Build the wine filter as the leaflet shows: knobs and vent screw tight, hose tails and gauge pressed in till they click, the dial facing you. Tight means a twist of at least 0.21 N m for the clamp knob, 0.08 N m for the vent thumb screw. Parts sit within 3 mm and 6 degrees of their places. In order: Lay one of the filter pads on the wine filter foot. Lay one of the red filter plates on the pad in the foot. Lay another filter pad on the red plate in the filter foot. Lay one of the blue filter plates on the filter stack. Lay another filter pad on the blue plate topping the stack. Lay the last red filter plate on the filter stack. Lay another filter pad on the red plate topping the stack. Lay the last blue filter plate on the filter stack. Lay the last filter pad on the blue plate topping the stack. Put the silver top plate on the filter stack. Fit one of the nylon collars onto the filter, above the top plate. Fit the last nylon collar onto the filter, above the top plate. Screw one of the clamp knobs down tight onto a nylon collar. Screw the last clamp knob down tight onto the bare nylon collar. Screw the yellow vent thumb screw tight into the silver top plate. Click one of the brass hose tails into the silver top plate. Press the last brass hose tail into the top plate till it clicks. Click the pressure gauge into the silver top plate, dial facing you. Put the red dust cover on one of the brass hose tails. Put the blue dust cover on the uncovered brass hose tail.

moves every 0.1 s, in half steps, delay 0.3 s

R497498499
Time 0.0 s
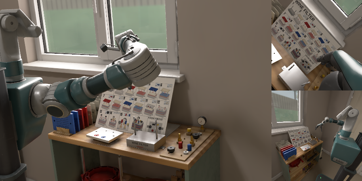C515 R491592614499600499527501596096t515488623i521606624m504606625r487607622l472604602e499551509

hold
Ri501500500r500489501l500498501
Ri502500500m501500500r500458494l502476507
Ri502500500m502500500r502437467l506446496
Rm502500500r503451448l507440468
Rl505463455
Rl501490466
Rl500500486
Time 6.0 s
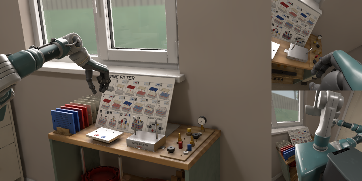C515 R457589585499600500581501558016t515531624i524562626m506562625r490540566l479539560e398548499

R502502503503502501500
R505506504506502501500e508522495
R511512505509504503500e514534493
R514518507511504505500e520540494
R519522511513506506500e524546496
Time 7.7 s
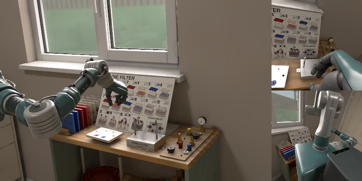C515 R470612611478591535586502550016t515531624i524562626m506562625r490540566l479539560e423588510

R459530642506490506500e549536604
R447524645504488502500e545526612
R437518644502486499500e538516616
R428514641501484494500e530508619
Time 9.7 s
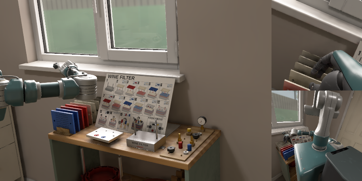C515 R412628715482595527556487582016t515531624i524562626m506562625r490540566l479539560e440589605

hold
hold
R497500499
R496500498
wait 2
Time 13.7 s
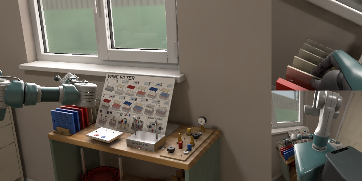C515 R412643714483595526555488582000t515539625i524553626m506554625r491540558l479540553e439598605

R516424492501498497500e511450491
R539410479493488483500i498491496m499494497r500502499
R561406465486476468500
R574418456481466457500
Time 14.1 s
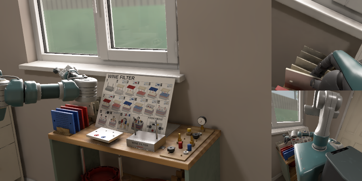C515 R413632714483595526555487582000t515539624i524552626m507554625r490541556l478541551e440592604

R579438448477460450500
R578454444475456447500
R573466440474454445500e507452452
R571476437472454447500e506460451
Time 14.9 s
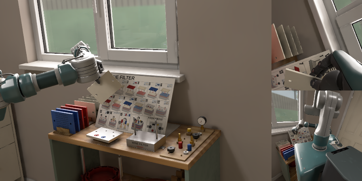C515 R446607692538592504498496600000t514539624i524551626m506554625r490543556l478541551e446566587

R557506422468454452500
R554512419466454453500
R554516414466452453500
R552520411466452455500
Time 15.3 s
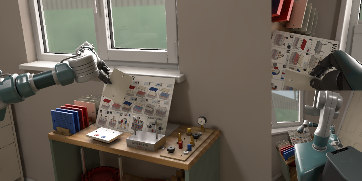C515 R461606677567574504468524592000t515539625i524552626m506554625r490543556l478541551e447563575

R551522409464454457500e488506417
R549526408464454457500e483506416
R548530406463452458500
R547536404461452459500
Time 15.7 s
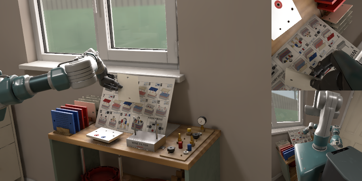C515 R473610658585550517453556568000t515539625i524552626m506554625r490543556l478541551e446564558

R546538405461452459500
R544544407459452460500
R539548414459454463500
R530552433464458466500
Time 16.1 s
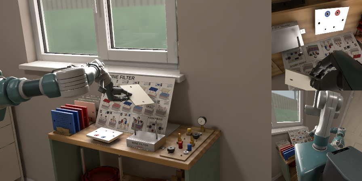C515 R484616639588530538457584533000t515539625i524552626m506554625r490543556l478541551e442567539

R521552452467464471500
R511544473477474479500
R503532491488486489500
R498518497495494496500t504516494i497490496e500500500
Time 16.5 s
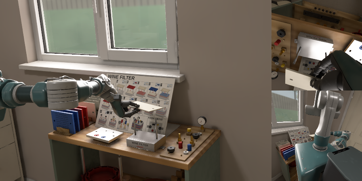C515 R492626623578521559477597497000t515539625i524552626m506554625r490543556l478541551e435573525

R497504499e500496500
Re500496500
hold
hold
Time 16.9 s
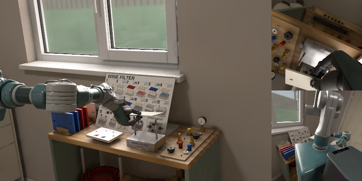C515 R493632621573520565485598486000t515539625i524552626m506554625r490543556l478541551e434575523

R498502501503502501500
R498504501506502501500
R497508499508502502500
R496512498511504502500
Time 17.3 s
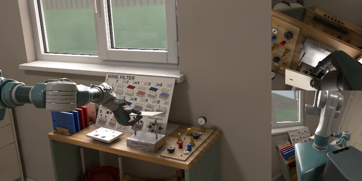C515 R493632621573520565485598487000t515539625i524552626m506554625r490543556l478541551e435574523

R497516499511504502500
R497516499509502503500
R497516499507502503500
R497514502
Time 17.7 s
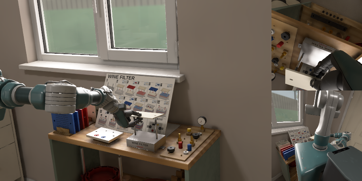C515 R493635621575517564483598494000t515539625i524552626m506554625r490543556l478541551e434575522

R497516502
R497516502
R496512501
R496508501
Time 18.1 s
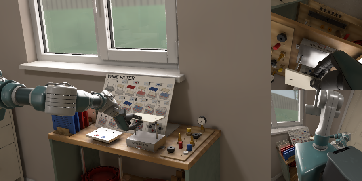C515 R493638621575516564481598498000t515539625i524552626m506554625r490543556l478541551e434577522

R497504499
hold
hold
hold
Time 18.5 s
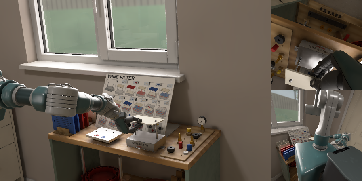C515 R493641621575516564481598498000t515539625i524552626m506554625r490543556l478541551e435578523

R498502501t503508498i498495498m500497499
R498506501t500501500i500499500m500499500
R497518502498500501500t500499500i500501500m500501500
R497530502t500499500i500502500m500502500
R497538502t500499500i500503500m500503500
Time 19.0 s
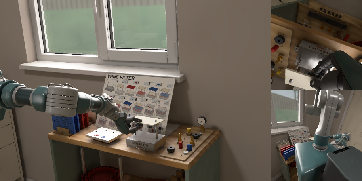C515 R493641621575516564481598498000t515538625i524552626m506555625r490543556l478541551e435578523

R497538499t500498500i500503500m500503500
R497538499498500501500t500494499i500509500m500507500r500498504l500500502
R496534501t500495499i500507500m500505500l500499503
R493522497t500497499m500503500r500498507l501498506
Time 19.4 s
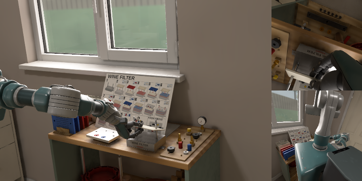C515 R493648621575517564481598497005t515536625i524554626m506557625r490543556l478541551e436580525

R491510489i499502500l500499504
R487506480r500499504l500500503
R482504476r500500502l500500502
R479500478503504505500r500500502
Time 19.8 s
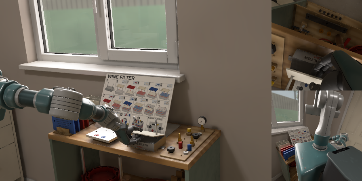C515 R493654620575518564480598496015t515531624i524562626m506561625r490541562l479540556e437582526

R475496483509512511500r500500502
R459486510520524520500l500500501
R443476540531538530500
R427466567537546538500
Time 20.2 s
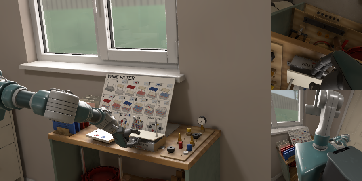C515 R490655615576519562477597499016t515531624i523563626m506563625r490540565l478540558e434583522

R419464577537548542500e529500543
R415462582539548544500l501499501
R416462584539548544500
R417464585537548545500
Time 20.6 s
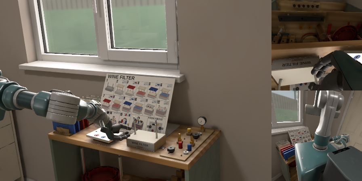C515 R477650624586526544459587528016t515531624i523563626m506563625r490540566l478540559e435584524

R420466586535548546500
R423468584535548546500
R426470580534548547500e523510578
R428472581532548548500
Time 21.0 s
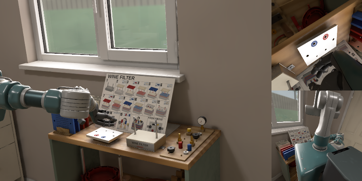C515 R460643641586547522451559564016t515531624i523563626m506563625r490540566l479539560e442586537

R428474581532548548500
R430478579533546550500
R431480577531546551500
R431484577529546551500
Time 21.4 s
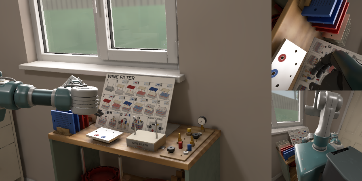C515 R444638658570571507465526590016t515531624i523563626m506563625r490540566l479539560e447588555

R429486578527546552500e491536578
R429488578528546553500e486536574
R428490576528546553500
R427496574525546553500
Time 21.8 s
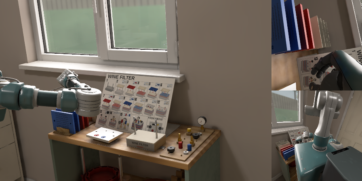C515 R428635674541591505494498600016t515531624i523563626m506563625r490540566l479539560e447596572

R429498571524544554500
R440504558520540549500
R454510542517534541500
R472518526513522527500
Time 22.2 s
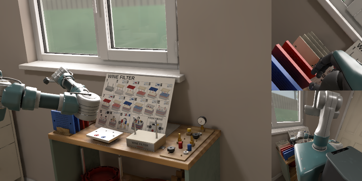C515 R412634691505599514532485594016t515531624i523563626m506563625r490540566l479539560e443605588

R486522512507512514500
R495514503
R497506499
hold
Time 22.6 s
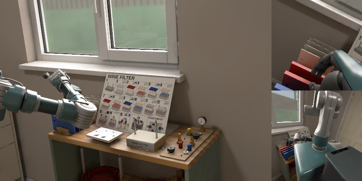C515 R403636699484595526555487583016t515531624i523563626m506563625r490540566l479539560e436616596

R497500499
hold
R496508501
R493516500
R493526500500498500500
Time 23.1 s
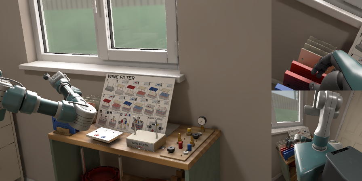C515 R403638699483595526556487582016t515531624i523563626m506563625r490540566l479539560e436618596

R496530501e499508491
R498526501
R498518501
hold
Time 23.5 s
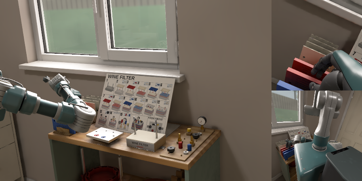C515 R402642699482595526555487583016t515531624i523563626m506563625r490540566l479539560e435620595

hold
Rt500499501
hold
Rt500501501i500496500m500499501
